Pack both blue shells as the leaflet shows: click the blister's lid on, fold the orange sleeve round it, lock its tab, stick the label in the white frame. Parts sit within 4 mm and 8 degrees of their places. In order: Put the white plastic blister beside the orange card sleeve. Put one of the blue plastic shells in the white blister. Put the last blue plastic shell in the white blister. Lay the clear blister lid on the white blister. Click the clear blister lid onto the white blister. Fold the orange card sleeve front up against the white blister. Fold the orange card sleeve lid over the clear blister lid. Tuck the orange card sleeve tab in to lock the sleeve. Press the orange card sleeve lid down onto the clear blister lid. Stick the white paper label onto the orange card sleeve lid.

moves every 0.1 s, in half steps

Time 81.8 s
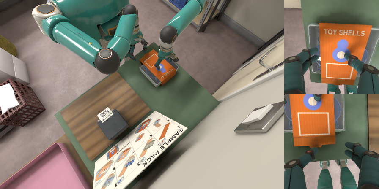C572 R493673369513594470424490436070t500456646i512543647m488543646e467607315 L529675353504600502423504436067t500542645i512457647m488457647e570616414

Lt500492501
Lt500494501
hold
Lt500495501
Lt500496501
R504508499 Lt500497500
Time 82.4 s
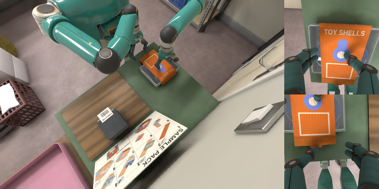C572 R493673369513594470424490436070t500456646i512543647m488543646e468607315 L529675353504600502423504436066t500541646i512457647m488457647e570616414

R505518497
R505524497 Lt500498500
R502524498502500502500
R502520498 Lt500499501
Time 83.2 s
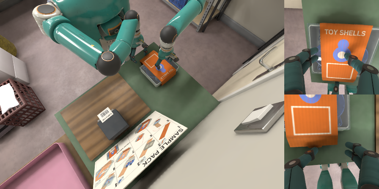C572 R493680369512595471424490436070t500456646i512543647m488543646e467611315 L529675354504600502423504436067t500542646i512457647m488457647e570616414

Lt500501501
hold
R503504497
R505508497t500500499 Lt500501500
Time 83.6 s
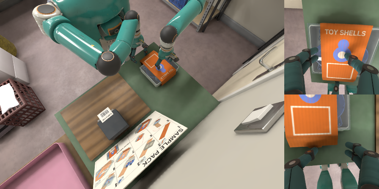C572 R494680368512595470424489436070t500456646i512543647m488543646e467611315 L529675354504600502423504436068t500542646i512457647m488457647e570616414

R505510495 Lt500502500
R505510495
R506510493
R506510493t500500501 Lt500502501
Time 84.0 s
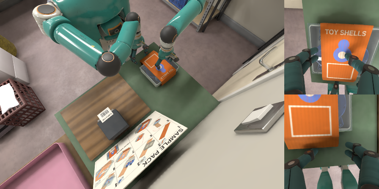C572 R494682368512595471424490436069t500456645i512543647m488543646e467612315 L530675354504600502423504436068t500543645i512457647m488457647e570616414

R506510493
R506508493
R504504493 Lt500503501
R503498495
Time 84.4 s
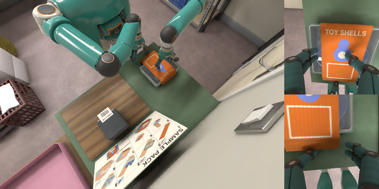C572 R495683367512595471424490436069t500456645i512543647m488543646e467612314 L530675354504600502423504436069t500543645i512457647m488457647e570616414

R503492497
R503490497
R503488497
R500486498
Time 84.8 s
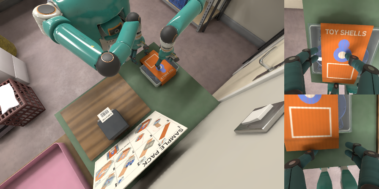C572 R495681367512595471425489435070t500456646i512543647m488543646e467611314 L530675354504600502423504436069t500543645i512457647m488457647e570616414

R497488503 Lt500503501
R492494510506502501500
R489498514522502503500
R492500510542502503500 Lt500503501
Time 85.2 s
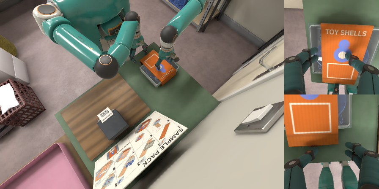C572 R493680370510598481424495435070t500456646i512543647m488543646e465612312 L530675354504600502423504436069t500544645i512457647m488457647e570616414

R497502503554500496500 L501516504501500504500
R504502501555498482500 L503516505493500513500
R508502502552496471500 L503514507488500518500t500503501e514506546
R511498505546498461500 L503510507486500517500e512504548
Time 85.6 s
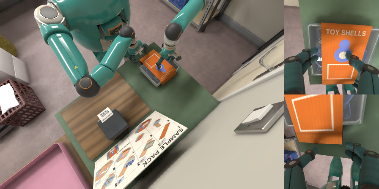C572 R494680371524595520427532439070t500456646i512543647m488543646e445622297 L531676354495600494424492436072t500546646i512457646m488457646e572617421

R511498505538500457500 L499510504491500514500e507506534
R509498504532500460500 L498512502t500499500
R505498503523500472500 Lt500498499
Lt500497499
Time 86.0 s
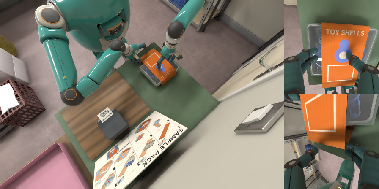C572 R496679373546580538438560449070t500456646i512543647m488543646e425632291 L531676354492599492424489436072t500545646i512457646m488457646e573617424

hold
hold
hold
Li500500501m500501502
hold
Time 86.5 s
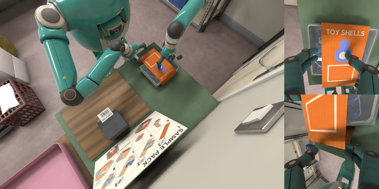C572 R496679373546580538439560449070t500456646i512543647m488543646e424633291 L531676354492599492424489436070t500544645i512457646m488457646e573617424

R500502498
hold
hold
R502500498
R510498492502500498500 L495514505
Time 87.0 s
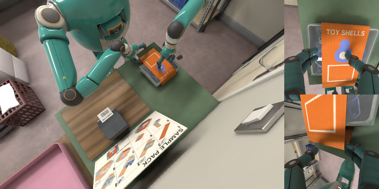C572 R496679373546580538438560449070t500456646i512543647m488543646e424633291 L531676355492599492424489436070t500544645i512457647m488457646e572617424

R518496486 L490514506
R520496484e505484495 L488514510497500505500
R520494486 L487514511
R518496486497500503500 Li500501500
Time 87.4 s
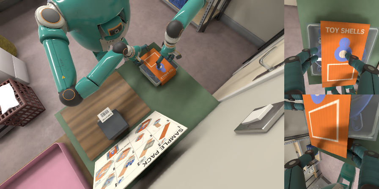C572 R500678370546580539439561449070t500456646i512543646m488543646e425630290 L529676355492599492424489437070t500544645i512457647m488457647e573617425

R516498485495500505500
R510500492 L500514500
L503514497
L503514495
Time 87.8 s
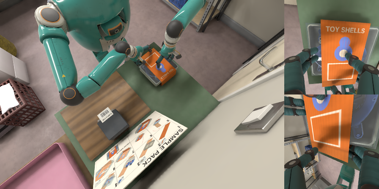C572 R502678368545581537437558448070t500456646i512543646m488543646e427628290 L529676356491599492424489436069t500544645i512458647m488458647e573617424

hold
R502500498 L503514497m500499501
Li500499500
Ri500499500
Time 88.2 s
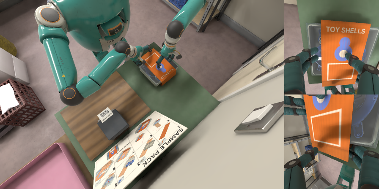C572 R502678368545581537437558448070t500456646i512543646m488543646e427628290 L530676355491599493424489436069t500544645i512458646m488458646e573617424

hold
hold
R503502497
hold
Li500499501m500498502
